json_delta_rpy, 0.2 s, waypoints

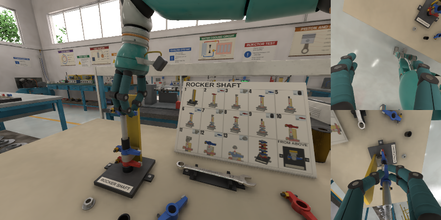R 498 122 204, 0 14 -99, -93 36 5, 5, tips 0 -11 145, 12 10 146, -12 12 146. L 271 381 343, 0 1 -100, 16 -99 -1, 126, tips 0 75 145, 12 -74 147, -12 -74 147. Base. Head 5 15. Camera 201 8 284, 96 8 -26, 9 -100 0

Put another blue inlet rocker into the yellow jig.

{"right": {"position": {"x": 1.0, "y": -0.9, "z": -28.0}, "rotation": {"roll": 0.0, "pitch": 0.0, "yaw": 3.0}, "grip": 0.00, "thumb": {"thumb_x": 0.0, "thumb_y": 27.9, "thumb_z": -16.9}, "index": {"index_x": 0.0, "index_y": -20.8, "index_z": -10.8}, "middle": {"middle_x": 0.0, "middle_y": -23.0, "middle_z": -11.9}}, "left": {"position": {"x": -0.3, "y": -0.1, "z": 0.1}}, "base": {"forward": 0.0, "left": 0.1, "turn_left": 0.0}}
